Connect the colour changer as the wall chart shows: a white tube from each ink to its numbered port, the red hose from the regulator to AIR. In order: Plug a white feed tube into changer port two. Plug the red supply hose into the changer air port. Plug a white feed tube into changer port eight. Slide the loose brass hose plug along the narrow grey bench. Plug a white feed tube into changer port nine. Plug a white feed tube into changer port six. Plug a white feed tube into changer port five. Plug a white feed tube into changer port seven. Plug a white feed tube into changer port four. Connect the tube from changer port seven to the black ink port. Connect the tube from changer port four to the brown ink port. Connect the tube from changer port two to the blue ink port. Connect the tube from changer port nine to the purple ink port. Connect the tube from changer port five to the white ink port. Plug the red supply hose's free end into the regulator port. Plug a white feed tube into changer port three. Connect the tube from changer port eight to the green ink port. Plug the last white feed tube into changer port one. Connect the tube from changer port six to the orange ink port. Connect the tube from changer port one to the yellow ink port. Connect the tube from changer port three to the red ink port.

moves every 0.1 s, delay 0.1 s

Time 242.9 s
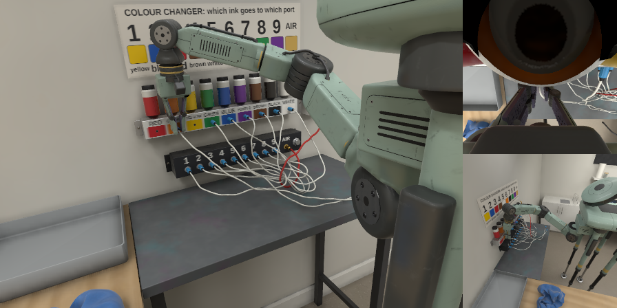C519 R456542444494599514592500540012e544513420

R496499509
hold
hold
R498500505
R499500504
R500500500
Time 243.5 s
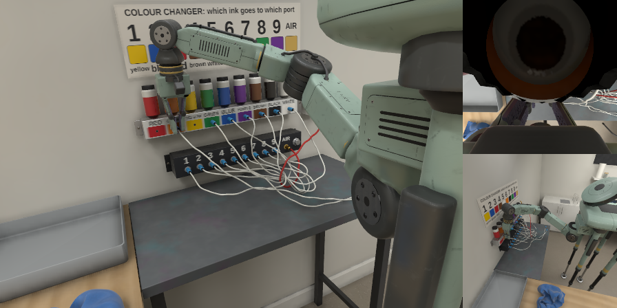C519 R456542445493599515591500540012e543513421

R501500498e506495499
hold
hold
R501499498500500499513
hold
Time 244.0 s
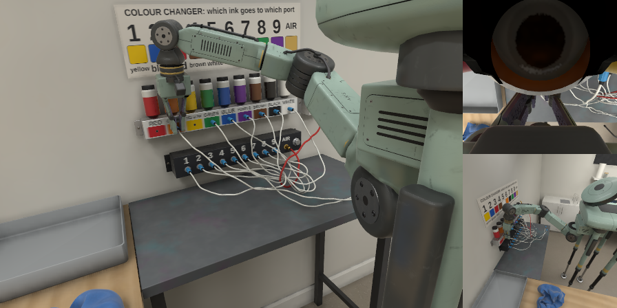C519 R456542445492598516592501540012e545512420

hold
R500500500
hold
hold
R501495497500500500505
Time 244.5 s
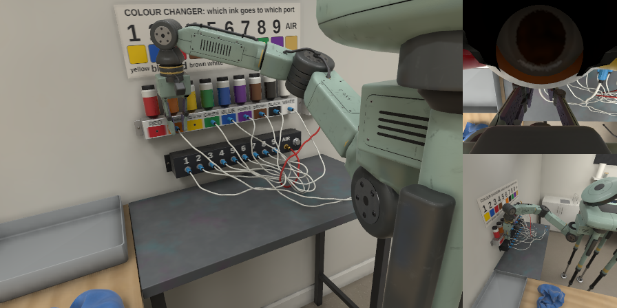C519 R456542445493598516592500540025e544512420

R504488493500501500500
R510480484500505500500
R518476477500509500500
R533482478500513500500
R547492485499516500500e544489497
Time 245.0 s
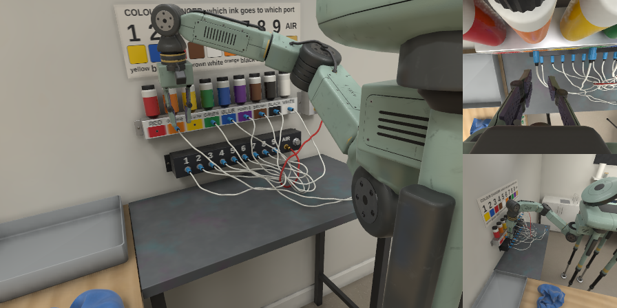C519 R464533436494598518596500530030e551507418

R557500492499518500500e552492497
R558503495499518499500e552496495
R558505496499518499500e551499493
R558506497498518499500e550502491
R558505498498518500500e550503489
